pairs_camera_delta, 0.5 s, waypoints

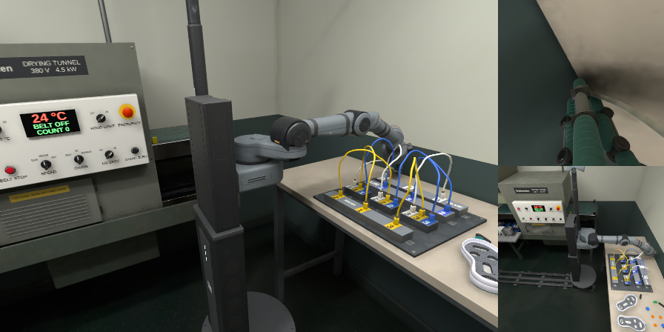R 732 14 1355, 47 46 75, -40 87 -29, 18. Base. Camera 1385, -5 -94 -34

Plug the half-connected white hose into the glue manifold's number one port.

position x=+0 y=-8 z=-2 rotation rx=+0.0 ry=-0.1 rz=+0.0 grip=-18 | base forward=+0 left=+0 turn_left=+0.0
